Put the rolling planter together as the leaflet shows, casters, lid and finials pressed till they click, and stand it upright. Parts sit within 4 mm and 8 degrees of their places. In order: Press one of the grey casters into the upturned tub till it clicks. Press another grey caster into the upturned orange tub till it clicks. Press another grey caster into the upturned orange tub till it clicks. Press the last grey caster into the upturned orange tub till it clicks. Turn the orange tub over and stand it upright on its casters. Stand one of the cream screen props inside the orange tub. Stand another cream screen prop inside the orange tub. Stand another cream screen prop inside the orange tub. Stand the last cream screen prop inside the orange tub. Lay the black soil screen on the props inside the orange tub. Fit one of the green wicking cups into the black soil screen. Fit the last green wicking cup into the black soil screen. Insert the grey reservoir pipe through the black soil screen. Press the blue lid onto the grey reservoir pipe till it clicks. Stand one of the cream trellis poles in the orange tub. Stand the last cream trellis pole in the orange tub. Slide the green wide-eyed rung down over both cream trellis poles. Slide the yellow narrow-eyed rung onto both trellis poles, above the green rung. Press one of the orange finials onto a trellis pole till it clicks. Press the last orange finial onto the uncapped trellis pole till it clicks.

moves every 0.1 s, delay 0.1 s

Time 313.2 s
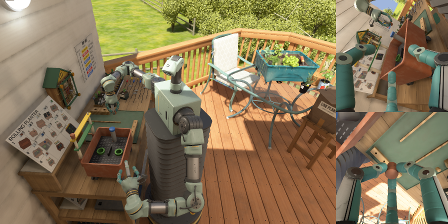C538 R400723542500600500472500596022t500481646i516509646m482510646e422670606 L447731421468500595582550527067t500542646i536479647m464479646e536734377

R470452462500506500500
R468454460500506500500
R467456459500505500500
R467458459500505501500
R469462461500505501500
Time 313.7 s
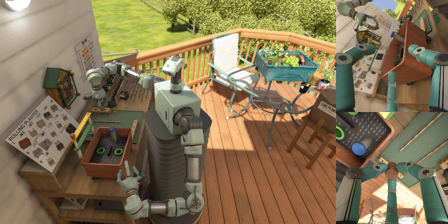C538 R385703525501600500481500598022t500481646i516509646m482510646e409659587 L447731421468500595582550527067t500542646i536479647m464479646e536734377

R471466465500505501500
R475472471500504501500
R480478477500503501500
R487485485500502501500
R493491492
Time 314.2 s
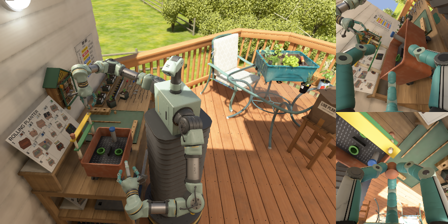C538 R374691511500600500487500599022t500481646i516509646m482510646e404650572 L447731421468500595582550527067t500542646i536479647m464479646e536734377

R497496498500501500500
R500498500
hold
Rm510493495
hold
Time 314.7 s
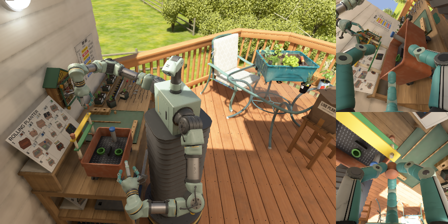C538 R372690509500600500488500599022t500481646i516509646m482510646e403650570 L448731421468500595582550527067t500542646i536479647m464479646e536734377

hold
hold
hold
R502499502
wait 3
R498506498499500500500
R496513496498500500500
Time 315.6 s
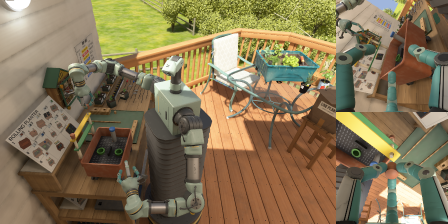C538 R372690510500600500488500599022t500481646i516509646m482510646e403650570 L447731421468500595582550527067t500542646i536479647m464479646e536734377

R495517496
R497516497
R499513499499500500500
R501512500
R502511501
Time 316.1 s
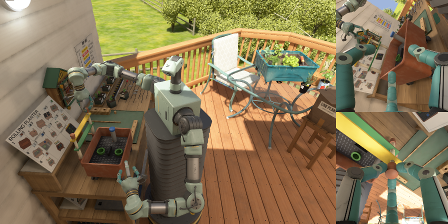C538 R370697508500600498488502599022t500481646i516509646m482510646e402655570 L447731421468500595582550527067t500542646i536479647m464479646e536734377

R502510501
R501506501
Rt500509496i490496496m510492495
hold
hold
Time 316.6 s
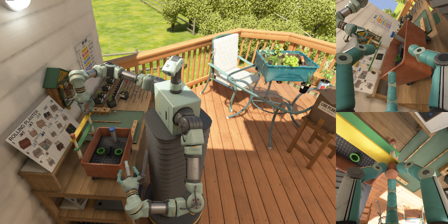C538 R370700508500600498488502599022t500481646i515509646m482510646e402657571 L447731421468500595582550527067t500542646i536479647m464479646e536734377

R501501501t500512494i487493493m514491492
R501502501t500521488i476486484m525485483
R501504501t500529481i466480472m535479471
R501506501
R501509501
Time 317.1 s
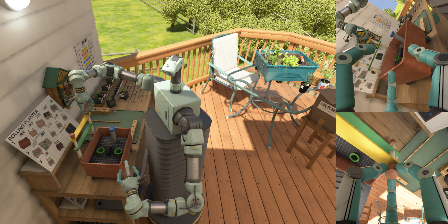C538 R371700508500600498488502599020t500483645i514509645m483510645e402657571 L448731421468500595582550527067t500542646i536479647m464479646e536734377

R501511501
R501512501
Ri466480471m534480473
R500507501
R500502501
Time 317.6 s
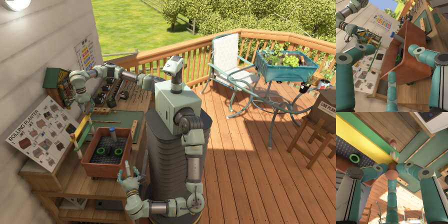C538 R371701508499600498488502599019t500483645i514509645m483510645e402657571 L448731421468500595582551527067t500542646i536479647m464479646e536734377

R500496501
R501492501
R502491501
hold
R503495501
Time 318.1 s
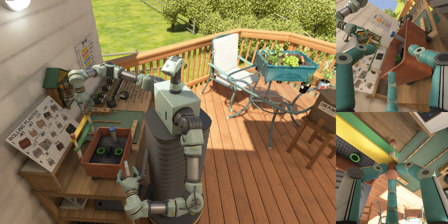C538 R370699508500600498488502599019t500483645i514508645m483510645e402656571 L447731421468500595582550527067t500542646i536479647m464479646e536734377

hold
hold
hold
hold
hold
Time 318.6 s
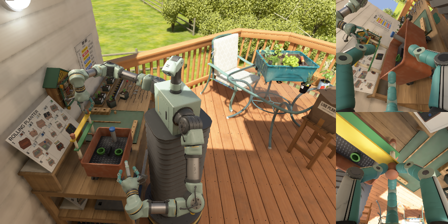C538 R370699508500600498488502599019t500483645i514508645m483510645e402656571 L447731421468500595582550527067t500542646i536479647m464479646e536734377

R502501501
R502504501t500522488i473484481m527484482
R501505501t500508497i490494495m510494496
Rt500499500i501500500m499500500
Rt500498500i501501500m499501500
R501500501t500497499i502501499m498501499
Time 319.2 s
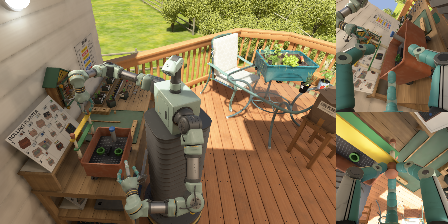C538 R370700508500600498488502599022t500482646i516509646m482511646e402657571 L448731421468500595582550527067t500542646i536479647m464479646e536734377

Rt500497499i503502499m497502499
Rt500494500i507504500m494503500
Rt500494501m495503501
Rm498501501
R502494500t500491501i508505501m493504501
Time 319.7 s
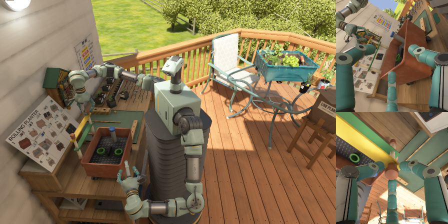C538 R370701508500600498488502599036t500475646i522513646m477514646e402657571 L447731421468500595582550527067t500542646i536479647m464479646e536734377

R502484500t500483501i514509501m486507501
R502477502500503500500t500481500i517510500m483509500
R502476506500508500500t500487500i512507500
R504480512500514500500m494504500
R505485519501518500500
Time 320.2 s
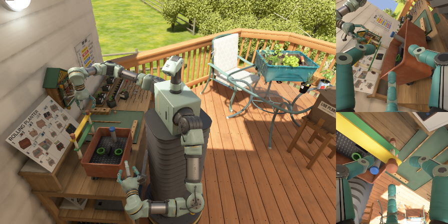C538 R371694509500600498493502600077t500453647i540523647m460523646e403652571 L447731421468500595582550527067t500542646i536479647m464479646e536734377

R507489525501521500500
R507492529501523500500
R507494530500524500500
R507495530500524499500
R507495529500523499500e507507518
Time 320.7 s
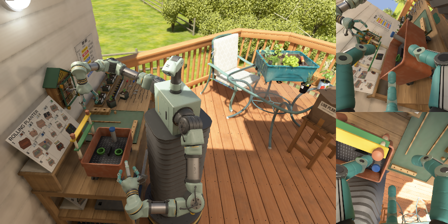C538 R373690520500600499526501597079t500452647i541524647m459524647e407652581 L448731421468500595582550527067t500542646i536479647m464479646e536734377

R508495529501523500500e508506518
R508496529501523500500
R508496529501523500500
R507497527501522500500
R507497524500520500500
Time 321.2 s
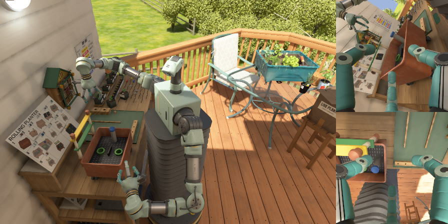C538 R376689532500600499557501582079t500452647i541524647m459524647e411655590 L447731421468500595582550527067t500542646i536479647m464479646e536734377

R506497520500517500500
R505497516500513500500
R503498512501509500500
hold
hold
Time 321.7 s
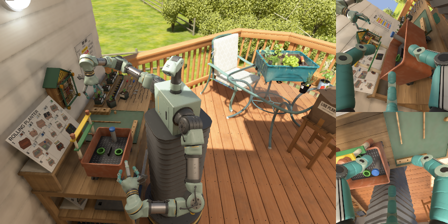C538 R377688540499600499573501568079t500452647i541524647m459524647e414655594 L447731421468500595582550527067t500542646i536479647m464479646e536734377

hold
R502498500
hold
hold
hold
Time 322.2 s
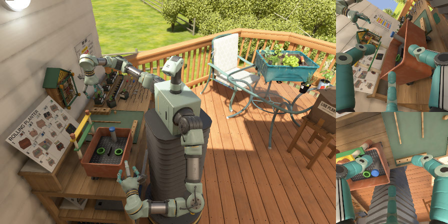C538 R377688540500600500574500567079t500452647i541524647m459524647e414655595 L447731421468500595582550527067t500542646i536479647m464479646e536734377

hold
R501499500
hold
hold
hold
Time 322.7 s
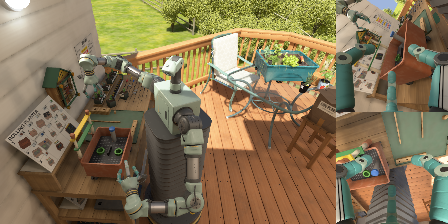C538 R377688540500600500574500567079t500452647i541524647m459524647e414655595 L447731421468500595582550527067t500542646i536479647m464479646e536734377

done
